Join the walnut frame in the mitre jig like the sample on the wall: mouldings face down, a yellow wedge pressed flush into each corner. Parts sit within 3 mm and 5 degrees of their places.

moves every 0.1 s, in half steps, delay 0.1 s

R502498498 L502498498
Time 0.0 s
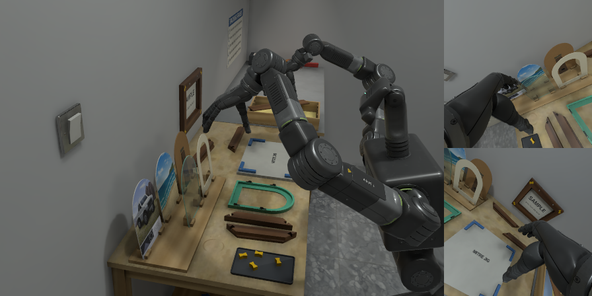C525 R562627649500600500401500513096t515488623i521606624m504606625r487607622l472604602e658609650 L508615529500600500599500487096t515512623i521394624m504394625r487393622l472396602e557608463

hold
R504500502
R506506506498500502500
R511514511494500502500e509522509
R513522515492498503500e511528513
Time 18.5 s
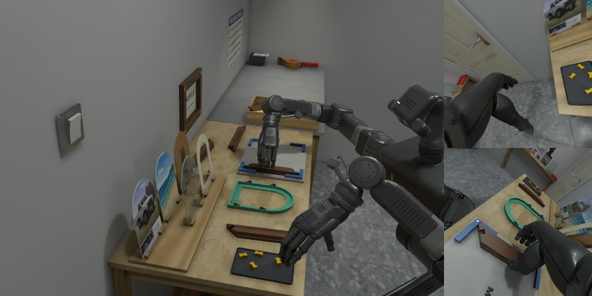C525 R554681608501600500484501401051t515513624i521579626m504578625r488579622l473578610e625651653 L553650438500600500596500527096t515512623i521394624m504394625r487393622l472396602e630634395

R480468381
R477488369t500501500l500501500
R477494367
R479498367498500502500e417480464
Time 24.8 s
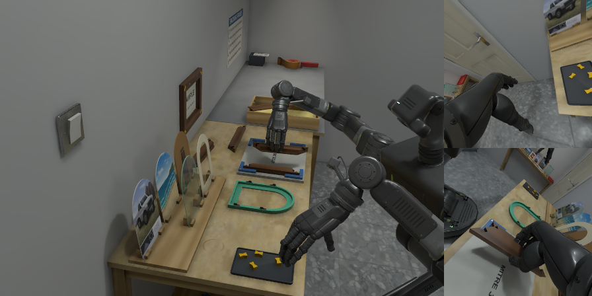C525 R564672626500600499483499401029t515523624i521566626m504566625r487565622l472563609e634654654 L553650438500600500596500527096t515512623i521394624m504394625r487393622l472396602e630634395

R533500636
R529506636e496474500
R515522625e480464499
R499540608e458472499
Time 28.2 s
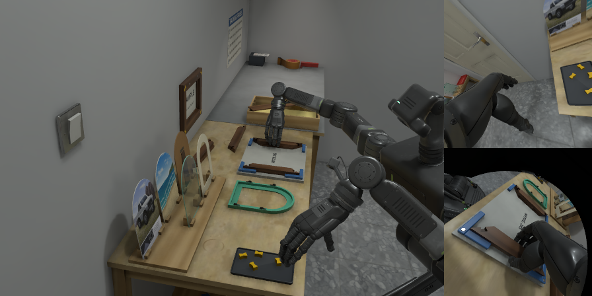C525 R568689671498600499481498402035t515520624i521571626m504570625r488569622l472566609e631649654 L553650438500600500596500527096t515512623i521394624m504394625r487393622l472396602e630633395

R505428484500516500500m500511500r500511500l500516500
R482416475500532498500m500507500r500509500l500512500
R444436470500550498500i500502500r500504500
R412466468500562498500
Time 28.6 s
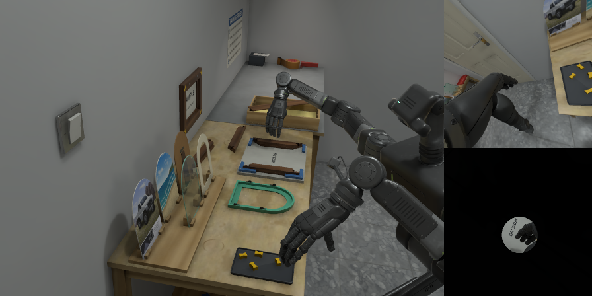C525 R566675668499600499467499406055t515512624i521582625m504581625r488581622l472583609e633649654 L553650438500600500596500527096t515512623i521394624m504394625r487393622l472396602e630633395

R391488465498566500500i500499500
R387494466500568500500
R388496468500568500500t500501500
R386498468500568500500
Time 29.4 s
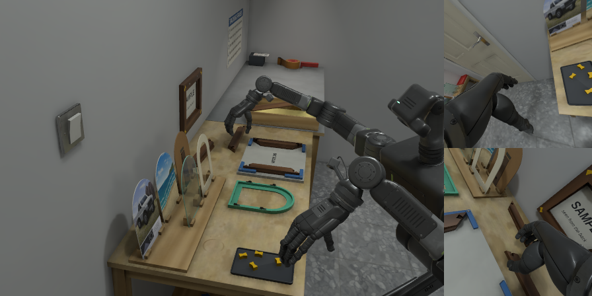C525 R521672655500600499404500472054t515512624i521581625m504581625r488582622l472584609e617648651 L553650438500600500596500527096t515512623i521394624m504394625r487393622l472396602e630633395

R384506470502568500500
R382514470502566500500e394500445
R388534476502556500500e400498439
R403552487504542502500
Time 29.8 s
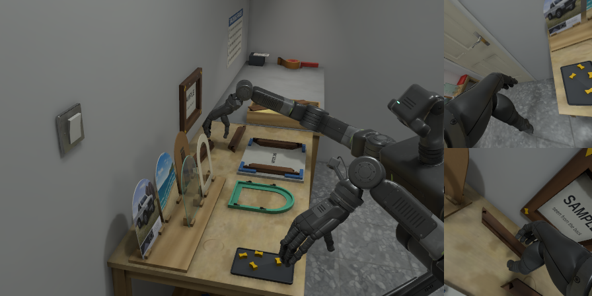C525 R497675649500600499401501517054t515512624i521581625m504581625r488582622l472584609e598649642 L553650438500600500596500527096t515512623i521394624m504394625r487393622l472396602e630633395

R432562497504524502500
R460554503
R484532505502502500500
R496512502
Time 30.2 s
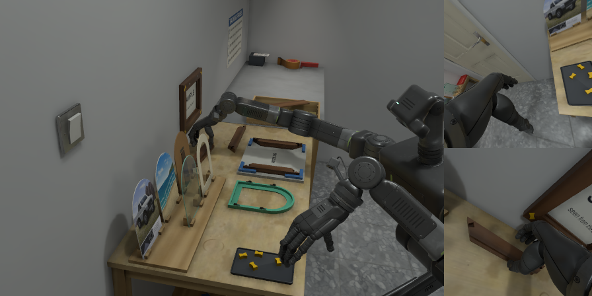C525 R484686648500600500405500532054t515512624i521581625m504581625r488582622l472584609e585651633 L553650438500600500596500527096t515512623i521394624m504394625r487393622l472396602e630634395

hold
hold
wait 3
R504494498
R504494496
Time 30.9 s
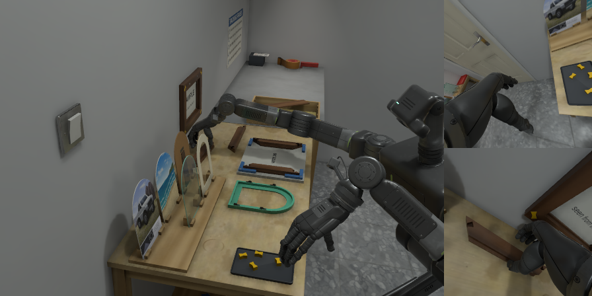C525 R484687648500600500405500532054t515512624i521581625m504581625r488582622l472584609e584651632 L553650438500600500596500527096t515512623i521394624m504394625r487393622l472396602e630634395

hold
hold
hold
R504516500t500505500i500495500m500495500r500495500l500496500
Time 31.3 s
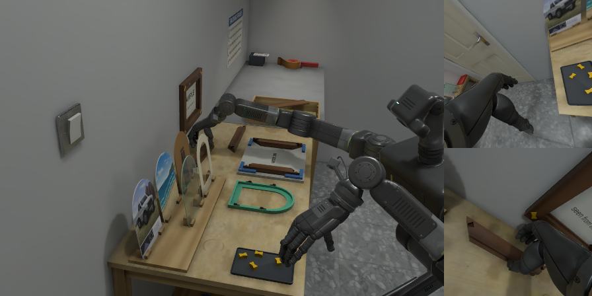C525 R484687648500600500405500532054t515512624i521581625m504581625r488582622l472584609e584651632 L553650438500600500596500527096t515512623i521394624m504394625r487393622l472396602e630634395

R504532500
R502532500i500495500m500495500r500495500l500496500
R502516498t500504500i500495500m500495500r500495500l500496500
Rt500504500i500495500m500495500r500495500l500496500
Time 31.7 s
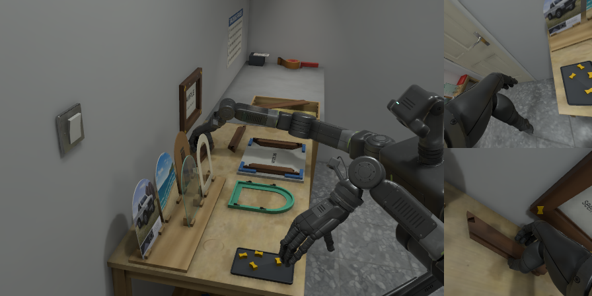C525 R484692648500600500405500532044t516517624i521576625m504576625r488577622l472580609e585653633 L553650438500600500596500527096t515512623i521394624m504394625r487393622l472396602e630634395

Rt499504500i500495500m500495500r500495500l500496500
R502496498t499504500i500495500m500495500r500495500l500496500
Rt500504500i500495500m500495500r500495500l501495500
Rt500505500i500495500m500495500r500495500l501495500
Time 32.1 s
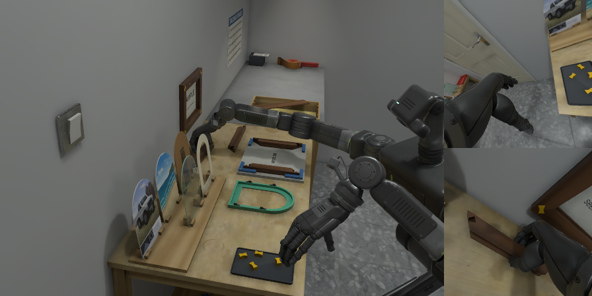C525 R484693648500600500405500532034t515521625i521569626m504569625r488570622l472574609e585654633 L553650438500600500596500527096t515512623i521394624m504394625r487393622l472396602e630634395

Rt500501500i500499500m500499500r500494500l500495500
Rt501512497i499494498m500497498r500495500l500493500
Rt502525493i499489497m500495498r500497499
Rt503533489i499484495m500492497r500495498
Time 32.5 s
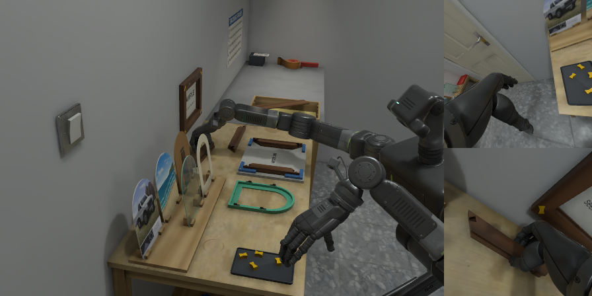C525 R484693648500600500405500532030t515522625i521567625m504567625r487566622l472567609e585654633 L553650438500600500596500527096t515512623i521394624m504394625r487393622l472396602e630634395

R504492500
R504472500t502531489i500482494m501491497l500498500
R508446497
R534424496500498502500r501496499
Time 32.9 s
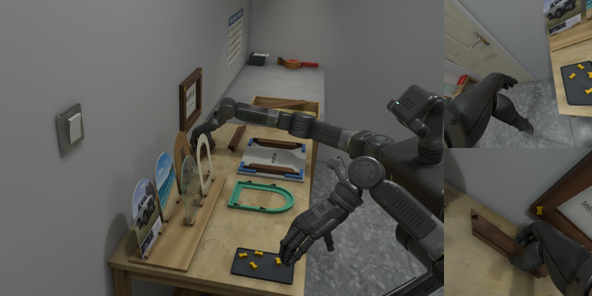C525 R484690648500600500405500532028t516524624i521567625m504567625r487566622l472564609e585653633 L553650438500600500596500527096t515512623i521394624m504394625r487393622l472396602e630634395

R566418496500494500500t501531489
R604436499500492500500
R628462495500490500500
R642486496500490500500
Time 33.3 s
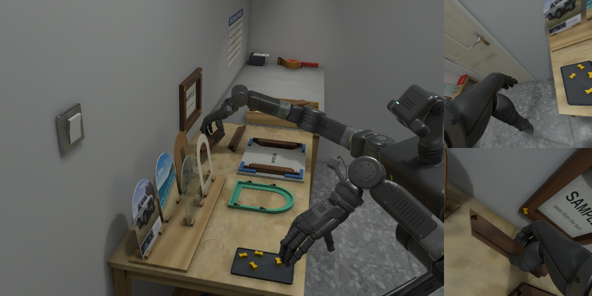C525 R499677648500600501404500528028t516524624i522567625m504567625r488566622l472563609e595650641 L553650438500600500596500527096t515512623i521394624m504394625r487393622l472396602e630634395

R644494492500488500500
R636504493498488500500e635492541
R624512494498490500500e628494525
R592526494498492500500
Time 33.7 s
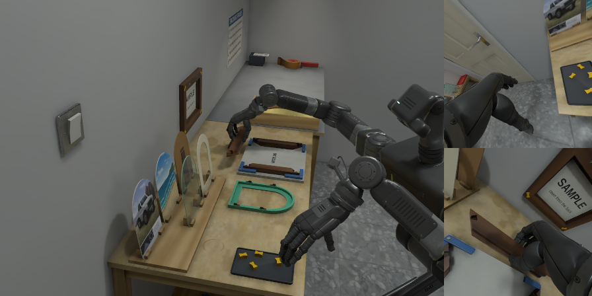C525 R526676647498600501402498520028t516524624i522567625m504567625r488566622l472563609e623648652 L553650438500600500596500527096t515512623i521394624m504394625r487393622l472396602e630634395

R556536496
R524526496
hold
hold
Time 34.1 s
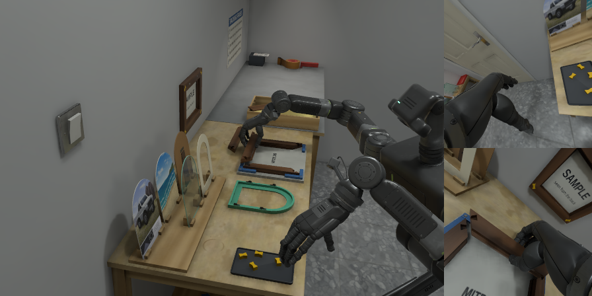C525 R536682646499600501402498518028t516524624i522567625m504567625r488566622l472563609e637648654 L553650438500600500596500527096t515512623i521394624m504394625r487393622l472396602e630633395

hold
Rt500531489
hold
R504502500500498498500
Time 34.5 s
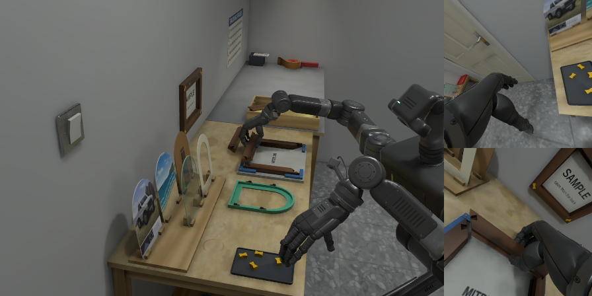C525 R536682646499600501402499518028t516524624i522567625m504567625r488566622l472563609e638648654 L553650438500600500596500527096t515512623i521394624m504394625r487393622l472396602e630633395

R504512502498498496500
R506516502498498496500
R510514497
R512510495
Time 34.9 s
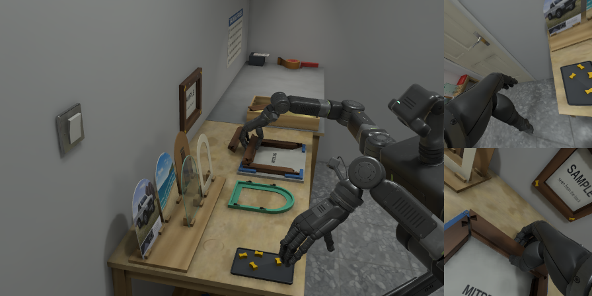C525 R537685647501600499401501517028t516524624i522567625m504567625r488567622l472563609e638648654 L553650438500600500596500527096t515512623i521394624m504394625r487393622l472396602e630633395

R512506497
R508504497
R504506498
R502508498
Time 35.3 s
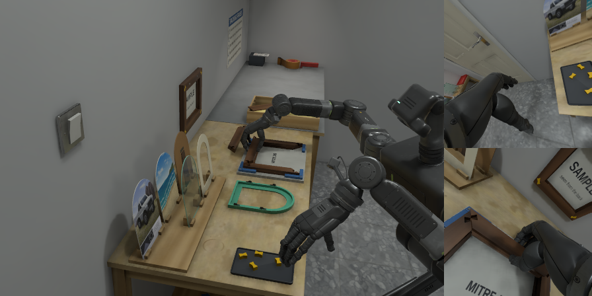C525 R538687646501600499401501517028t516524624i522567625m504567625r488567622l472563609e639647654 L553650438500600500596500527096t515512623i521394624m504394625r487393622l472396602e630633395

R500508500
R500506500
R498502498
R498498498
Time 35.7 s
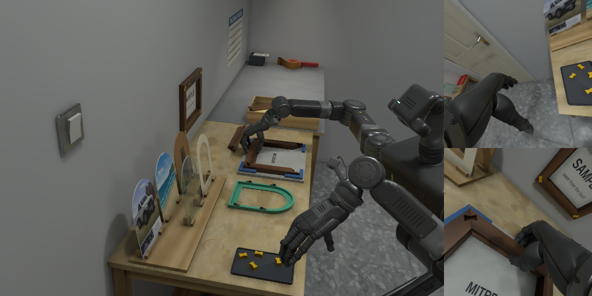C525 R538689647501600499401501517028t516524624i522567625m504567625r488567622l472563609e639647654 L553650438500600500596500527096t515512623i521394624m504394625r487393622l472396602e630633395

hold
R502496500
Rt499531489i499483495r500495498
hold
Rt499524493i499487496m500494498r500496499
Rt500508498i500495499m500498499r500499500
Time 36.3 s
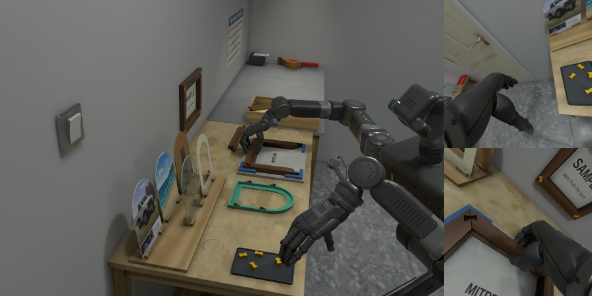C525 R538689647501600499401501517028t515524624i521567625m504567625r487566622l472563609e639647654 L553650438500600500596500527096t515512623i521394624m504394625r487393622l472396602e630633395

Rt500499500i500501500m500501500r500501500l500501500
Rt500499500m500501500r500502500l500502500
R502494498t500499500i500502500m500502500r500502500l500503500
Rt500499500i500502500m500503500r500503500l500503500
R502492498t500495500i500506500m500506500r500507500l500507500
